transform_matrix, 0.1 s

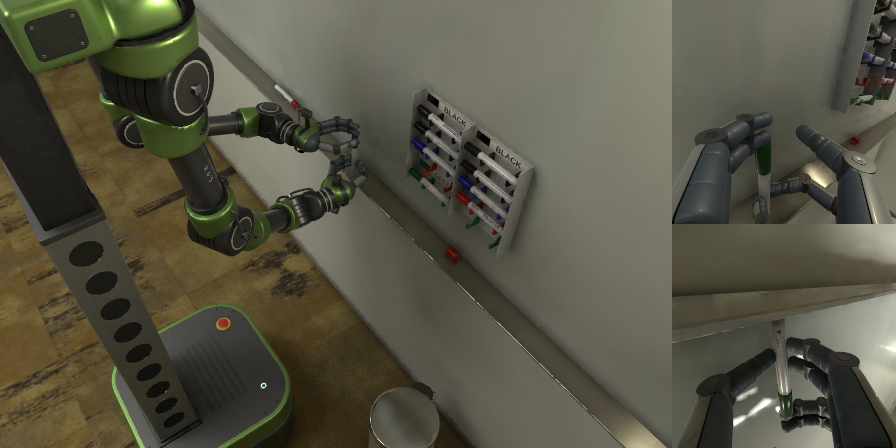R 578 0 50, 82 57 -2, -58 82 0, 9, tips 0 -17 144, 12 10 146, -12 10 146. L 571 -13 156, 82 -57 2, -57 -82 -4, 26, tips 0 22 145, 12 -21 147, -12 -21 147. Base. Camera -117 -976 1153, 36 56 -75, 83 -56 -2
right matrix: -0.016 -0.575 0.818 0.578 -0.015 0.818 0.575 0.000 -1.000 -0.003 -0.022 0.050; gripper: 0.009; thumb: 0.000 -0.017 0.144; index: 0.012 0.010 0.146; middle: -0.012 0.010 0.146
left matrix: -0.040 -0.569 0.821 0.571 -0.015 -0.822 -0.570 -0.013 0.999 -0.035 0.024 0.156; gripper: 0.026; thumb: 0.000 0.022 0.145; index: 0.012 -0.021 0.147; middle: -0.012 -0.021 0.147
base: 0.000 0.000 0.000

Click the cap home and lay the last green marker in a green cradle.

right matrix: -0.021 -0.576 0.817 0.578 -0.016 0.818 0.576 0.000 -1.000 -0.001 -0.026 0.050; gripper: 0.000; thumb: 0.000 0.000 0.137; index: 0.012 -0.002 0.140; middle: -0.012 -0.003 0.140
left matrix: 0.000 -0.570 0.821 0.554 -0.010 -0.821 -0.570 0.000 1.000 -0.008 -0.006 0.162; gripper: 0.062; thumb: 0.000 0.042 0.146; index: 0.012 -0.041 0.147; middle: -0.012 -0.047 0.146
